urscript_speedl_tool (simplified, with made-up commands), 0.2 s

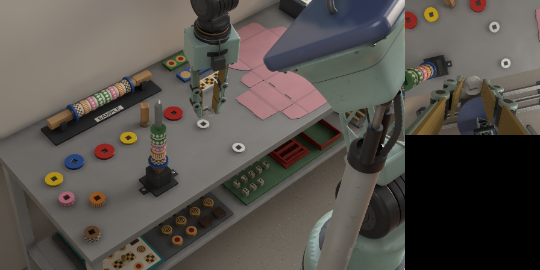R 67 1216 1314, 0 100 1, 94 0 34, 37. Base. Camera 1463, 3 71 70, 100 -4 0

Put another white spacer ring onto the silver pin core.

speedl(in_tool([-0.009, -0.118, -0.213, 0.00, 0.02, 0.11]), a=5)
rq_move(210)
set_base([0.000, 0.000, 0.00])
